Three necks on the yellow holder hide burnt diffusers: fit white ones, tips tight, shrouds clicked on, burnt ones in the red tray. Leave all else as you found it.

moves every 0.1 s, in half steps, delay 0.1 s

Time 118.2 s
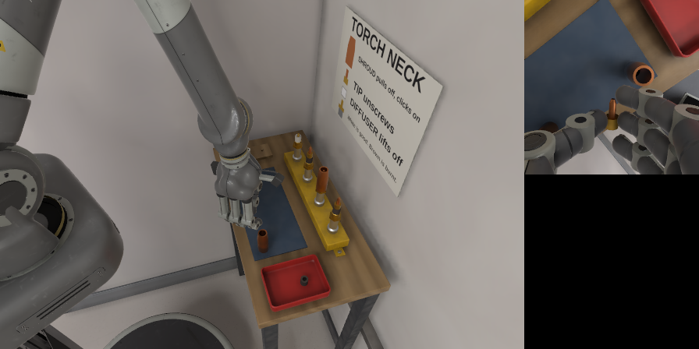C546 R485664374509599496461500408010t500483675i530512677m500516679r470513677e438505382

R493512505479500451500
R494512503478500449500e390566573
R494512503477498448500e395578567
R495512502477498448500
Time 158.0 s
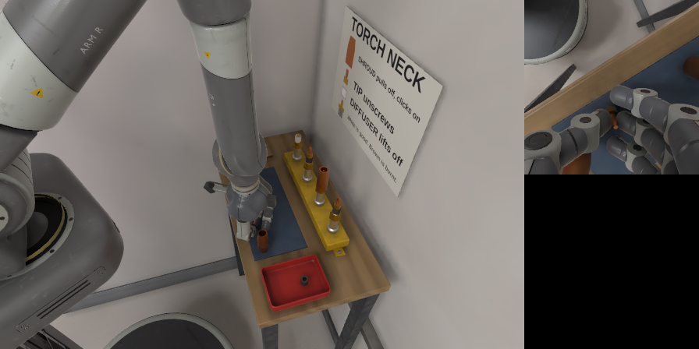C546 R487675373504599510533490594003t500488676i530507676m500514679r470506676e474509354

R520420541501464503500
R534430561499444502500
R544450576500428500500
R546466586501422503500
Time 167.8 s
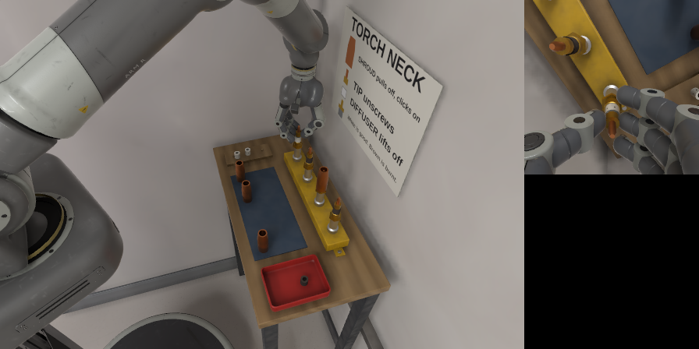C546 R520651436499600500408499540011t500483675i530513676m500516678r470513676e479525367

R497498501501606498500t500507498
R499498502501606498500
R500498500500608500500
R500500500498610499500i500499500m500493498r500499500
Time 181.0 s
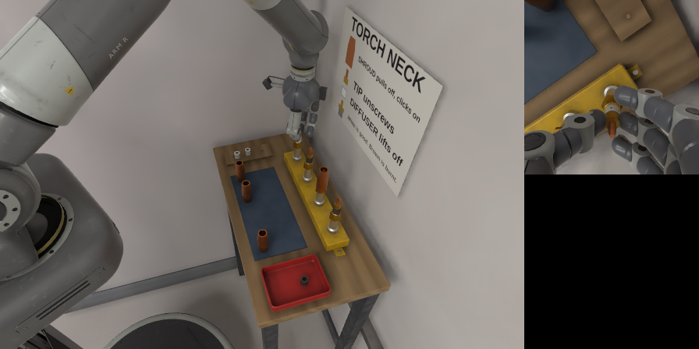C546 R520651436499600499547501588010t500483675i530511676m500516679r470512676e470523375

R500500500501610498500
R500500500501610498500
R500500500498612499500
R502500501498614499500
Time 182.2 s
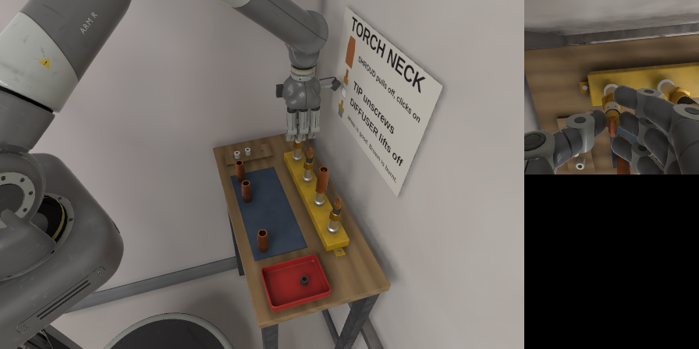C546 R520651436499600499513500401011t500483675i530510676m500517679r470511676e451527393

hold
hold
R504500498498496499500t500510496i500499499m500489496r500499499
Rt500517493i500495498m500485495r500495498
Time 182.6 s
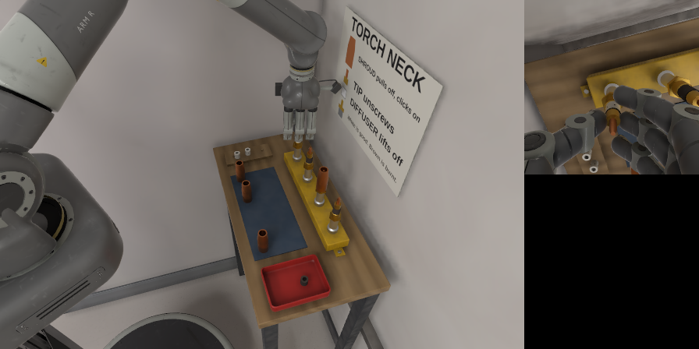C546 R519651436499600500497500400011t500483675i530510676m500517679r470511676e449527394

Rt500520491i500493497m500483493r500493497
R504500498500506500500
R505500496500534500500m500481493r500496499
R506500494500562500500
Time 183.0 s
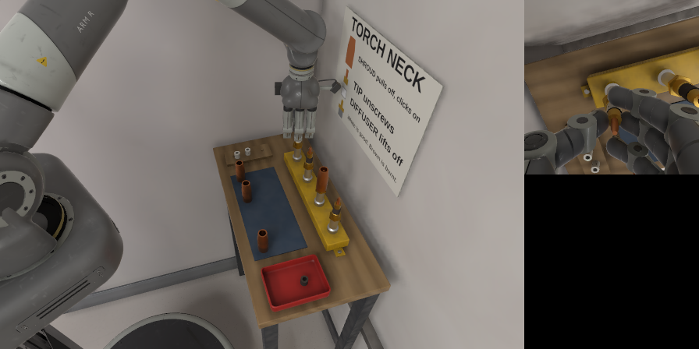C546 R519651437500600500492500400009t500486675i530504674m500518679r470505674e449527394

R506500494500574500500
R504500493498576499500
R504500493498578499500
R505500491498574499500t500518492i500499500m500480492
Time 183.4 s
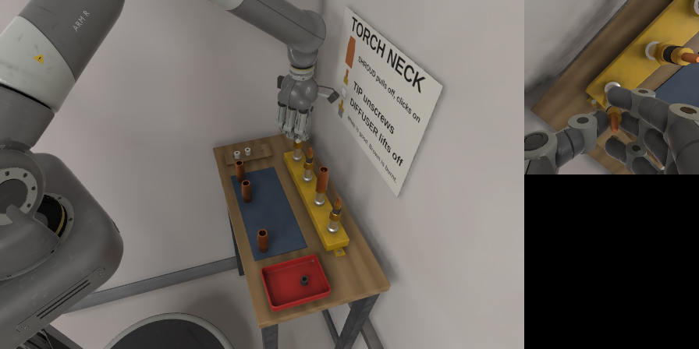C546 R519651437499600500440499420007t500486674i530504673m500517679r470504674e445530398

R506500490500544500500r500499500
R505500487500514500500m500482493
hold
R505500487498500499500
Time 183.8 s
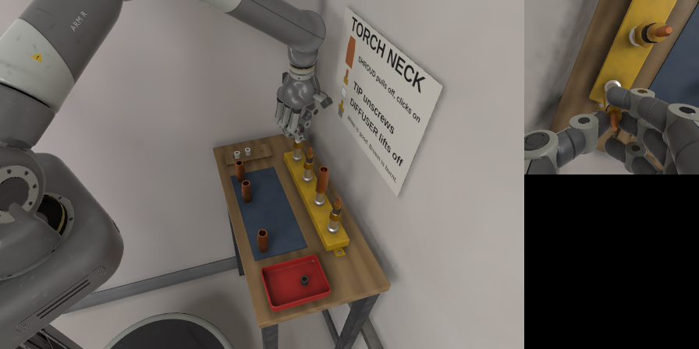C546 R519651438499600500421499439005t500487674i530503673m500516679r470503674e442533400

hold
R501498498500500500500m500481492
hold
Ri500499500m500480492r500499500
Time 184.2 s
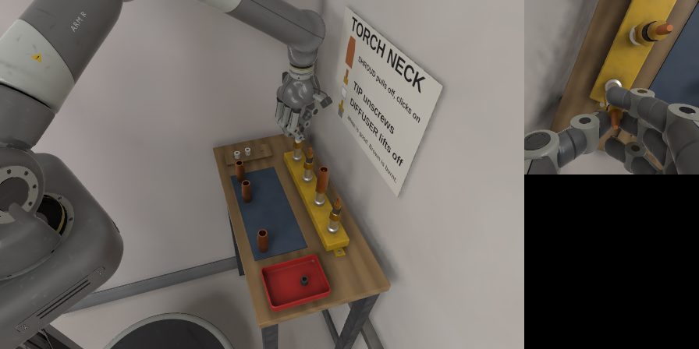C546 R519651438499600500420499440004t500489674i530503673m500516679r470503674e442533400

Rt500515493
R501500498500500500500m500479492
Ri500499500
R501498494t500514494i500498500m500481492r500499500
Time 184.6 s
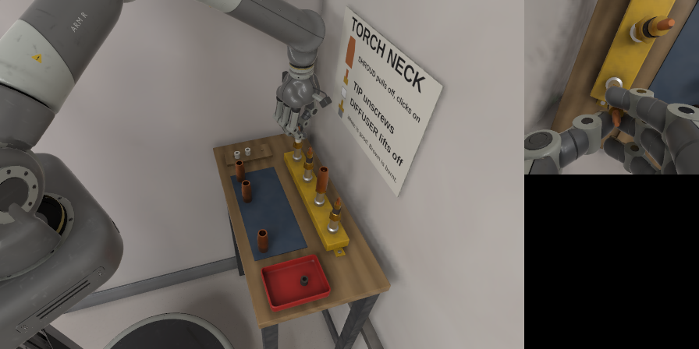C546 R519651439499600501420499440000t500492673i530502673m500511678r470502674e442534400

R502498492i500497499r500498500
Rt500512494i500496499m500484493
hold
R504498489t500505497i500498500m500493497
R506498481498496499500t500498499i500501500m500502500r500501500
R509500475497494498500t500496499i500502500m500504500r500503500
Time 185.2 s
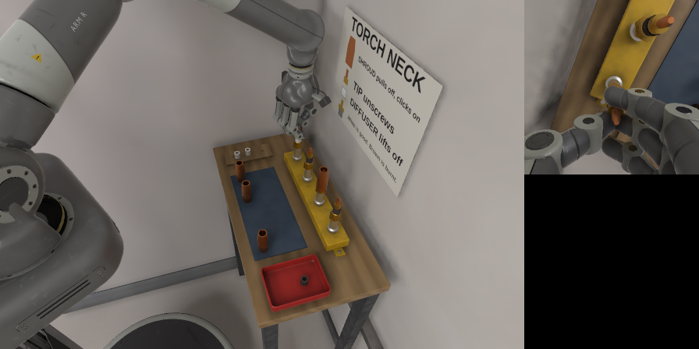C546 R518651439499600501420500440000t500492673i530501674m500510677r470500674e442533400

R508500477t500496499i500504500m500505500r500504500
R510500478498500499500t500497499i500505500m500505500r500505500
R510500483t500495500i500510501m500507500r500510501
Rt500495501i500512503m500505500r500511503
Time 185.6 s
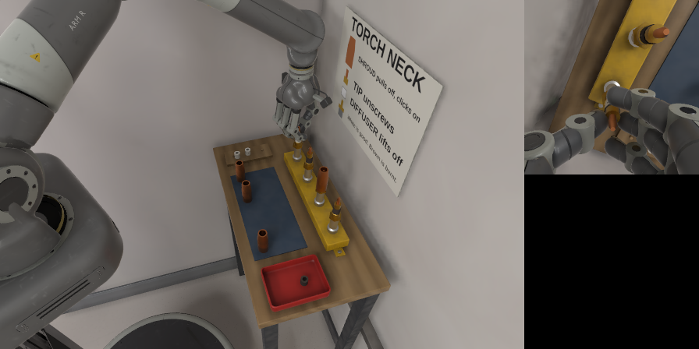C546 R519651437500600500421500439010t500483674i530504674m500517678r470505674e442533400

Rt500495502i500511504m500504500r500511504
R499492493500502500500t500491502i500512503m500505500r500511503
R503476483500504500500t500493501m500503500r500509502
R509454468500508500500t500496500i500506501
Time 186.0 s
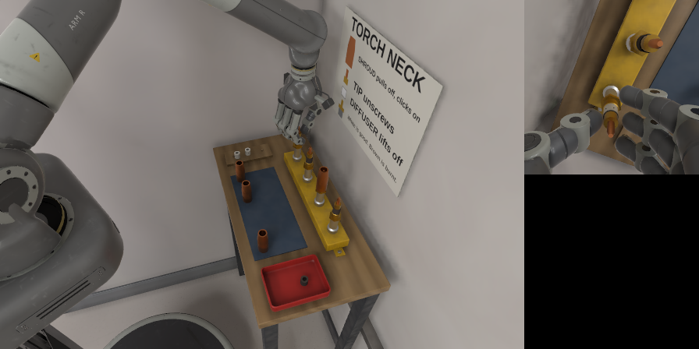C546 R520650435500600500420500440023t500477676i530518677m500522678r470518677e442532400

R514432451500512500500t500499500m500499500
R516416440499516502500t500501500m500499500
R517410434499518502500
R518442436497516501500
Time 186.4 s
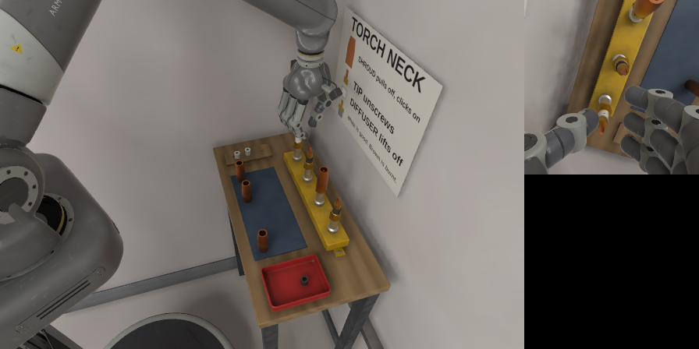C546 R523634424500600500414500449025t500474676i530522678m500523678r470522678e441522395

R514510451497512501500
R510566471499508502500
R505594487
R500588496
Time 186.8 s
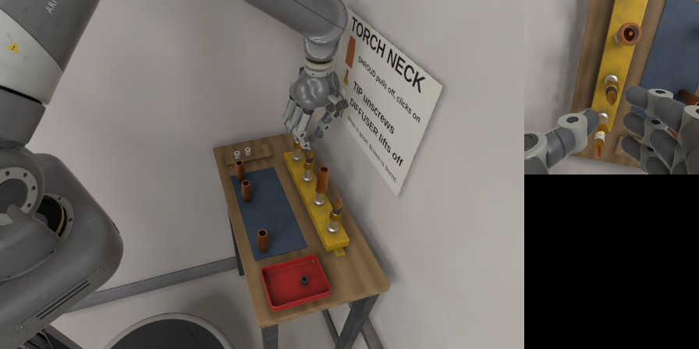C546 R526636415499600500410499456024t500475676i530522678m500522678r470522678e442519393

R498564499
R498536499
R500516500
hold
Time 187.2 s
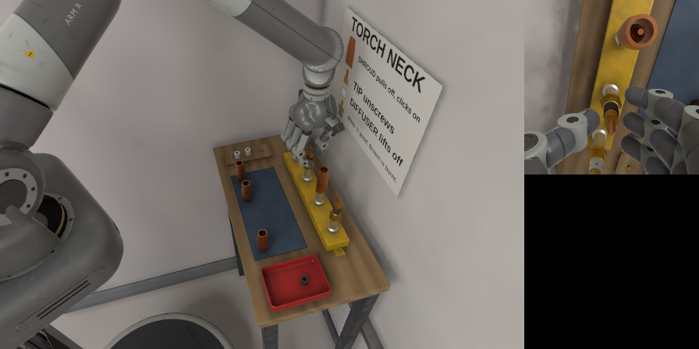C546 R526651414499600499410499456024t500475676i530522678m500522678r470522678e446527396

hold
Rt500503500i500497500m500497500r500497500
R500498500500498500500t500505500i500495500m500495500r500495500
hold
Rt500505500i500495500m500495500r500495500
Rt500505500i500495500m500495500r500495500
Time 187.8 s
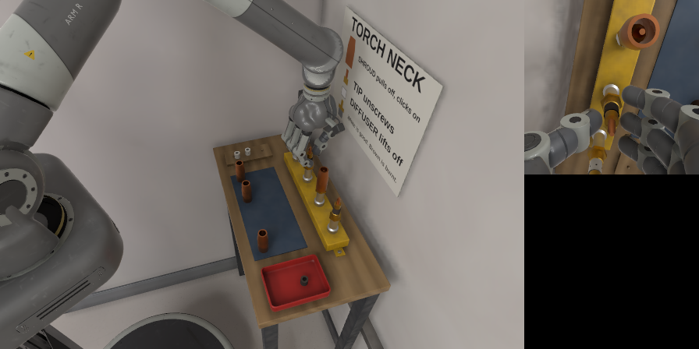C546 R526651415499600500411499455019t500478676i530519678m500519678r470519678e446527396

Rt500505500i500495500m500495500r500495500
R501500498500502500500t500499500i500495500m500500499r500495500
Rt500499500i500495500m500500499r500495500
Ri500495500r500495500
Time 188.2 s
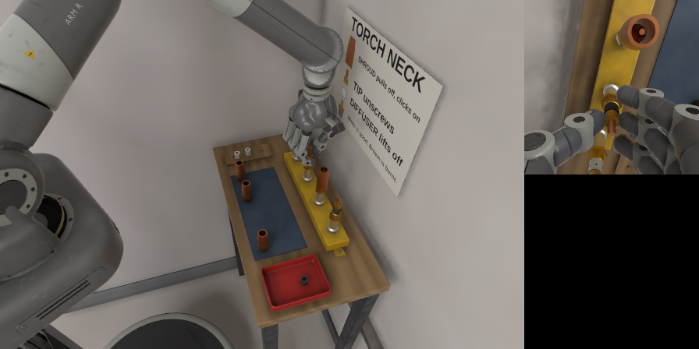C546 R526651414499600500410499456013t500481676i530513678m500517679r470513678e446527396

R500500500500496500500i500495500r500495500
R500500500500468500500t500506498i500498499m500497499r500499499
R500500500500436500500t500516494i500495497m500492497r500495497
R501500498500424500500t500524489i500491495m500488496r500491495
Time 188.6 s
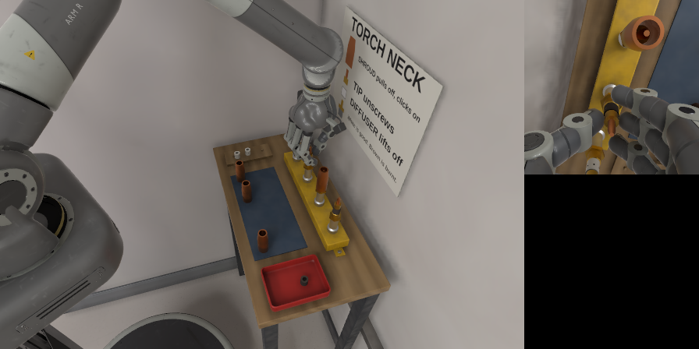C546 R526651414499600500412499452014t500480676i530508678m500517678r470508678e447527395

R498498499500422500500t500524488i500491495m500486495r500491495
R498498496500422500500t500522489i500492497m500484495r500492497
R498498495500420500500m500483494
R498498495502406501500r500498500
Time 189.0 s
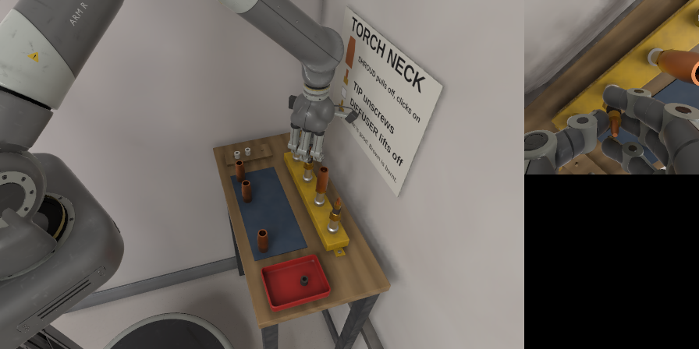C546 R526651415500600499460499408009t500486674i530499673m500518678r470499673e451523390

R498498495502392501500m500481493r500499500
R499498493502386501500
R501498494500384500500t500520490i500499500r500499500
R503498495500384500500
